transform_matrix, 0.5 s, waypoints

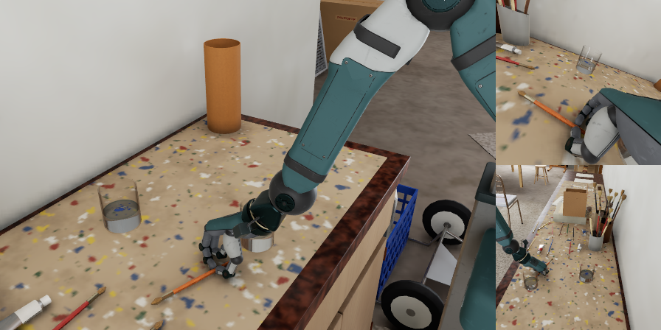R 157 -508 -4, 33 -7 -94, -30 -95 -3, 1, tips 18 31 105, 19 50 107, 6 44 69. Camera 670 -112 589, -74 -46 -50, -53 85 0
matrix: 0.897 -0.297 0.327 0.157 -0.289 -0.955 -0.072 -0.508 0.333 -0.029 -0.942 -0.004; gripper: 0.001; thumb: 0.018 0.031 0.105; index: 0.019 0.050 0.107; middle: 0.006 0.044 0.069

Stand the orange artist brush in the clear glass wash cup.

matrix: 0.964 -0.153 0.218 0.159 -0.154 -0.988 -0.012 -0.523 0.217 -0.022 -0.976 -0.004; gripper: 0.000; thumb: 0.018 0.032 0.106; index: 0.019 0.049 0.106; middle: 0.006 0.044 0.067
